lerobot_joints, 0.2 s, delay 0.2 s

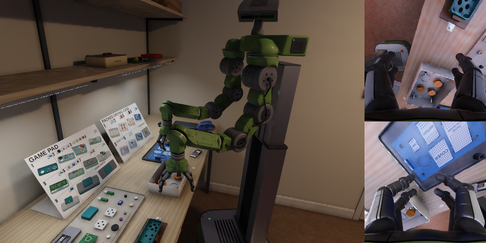R joints -15 -10 48 66 134 130 -68, 477 -90 98, 1 1 -100, -81 -59 -1, 40, tips 18 -28 146, 18 28 146, -18 28 147, -18 -28 147. L joints 20 -10 41 79 56 -142 -146, 445 331 116, 0 -1 -100, 100 -2 1, 125, tips 18 71 147, 18 -70 147, -18 -70 147, -18 71 147. Torso joints 802. Base. Camera 515 1129 730, -10 -93 -35, -100 9 3
{"right_j1.pos": -14.9, "right_j2.pos": -10.2, "right_j3.pos": 48.4, "right_j4.pos": 65.5, "right_j5.pos": 133.6, "right_j6.pos": 129.6, "right_j7.pos": -67.6, "right_grip.pos": 32, "right_thumb_x.pos": 18.4, "right_thumb_y.pos": -27.9, "right_thumb_z.pos": 146.1, "right_index_x.pos": 18.4, "right_index_y.pos": 28.5, "right_index_z.pos": 146.1, "right_middle_x.pos": -18.4, "right_middle_y.pos": 27.7, "right_middle_z.pos": 147.0, "right_ring_x.pos": -18.4, "right_ring_y.pos": -27.8, "right_ring_z.pos": 147.0, "left_j1.pos": 20.4, "left_j2.pos": -10.2, "left_j3.pos": 40.9, "left_j4.pos": 79.4, "left_j5.pos": 56.0, "left_j6.pos": -142.0, "left_j7.pos": -145.9, "left_grip.pos": 99, "left_thumb_x.pos": 18.2, "left_thumb_y.pos": 71.0, "left_thumb_z.pos": 146.9, "left_index_x.pos": 18.4, "left_index_y.pos": -70.2, "left_index_z.pos": 146.9, "left_middle_x.pos": -18.4, "left_middle_y.pos": -70.5, "left_middle_z.pos": 146.7, "left_ring_x.pos": -18.4, "left_ring_y.pos": 70.9, "left_ring_z.pos": 146.8, "t1.pos": 802.1, "forward.pos": 0.0, "left.pos": 0.0, "turn_left.pos": 0.0}

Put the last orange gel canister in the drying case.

{"right_j1.pos": 1.3, "right_j2.pos": -17.0, "right_j3.pos": 52.3, "right_j4.pos": 68.6, "right_j5.pos": 132.1, "right_j6.pos": 130.9, "right_j7.pos": -78.0, "right_grip.pos": 32, "right_thumb_x.pos": 18.4, "right_thumb_y.pos": -28.0, "right_thumb_z.pos": 146.1, "right_index_x.pos": 18.4, "right_index_y.pos": 28.4, "right_index_z.pos": 146.1, "right_middle_x.pos": -18.4, "right_middle_y.pos": 27.6, "right_middle_z.pos": 147.0, "right_ring_x.pos": -18.4, "right_ring_y.pos": -27.7, "right_ring_z.pos": 147.0, "left_j1.pos": 20.4, "left_j2.pos": -10.1, "left_j3.pos": 40.9, "left_j4.pos": 79.4, "left_j5.pos": 55.9, "left_j6.pos": -142.0, "left_j7.pos": -145.9, "left_grip.pos": 99, "left_thumb_x.pos": 18.2, "left_thumb_y.pos": 71.0, "left_thumb_z.pos": 146.9, "left_index_x.pos": 18.4, "left_index_y.pos": -70.1, "left_index_z.pos": 146.8, "left_middle_x.pos": -18.4, "left_middle_y.pos": -70.0, "left_middle_z.pos": 146.4, "left_ring_x.pos": -18.4, "left_ring_y.pos": 70.0, "left_ring_z.pos": 146.9, "t1.pos": 802.1, "forward.pos": 0.0, "left.pos": -0.1, "turn_left.pos": 0.0}
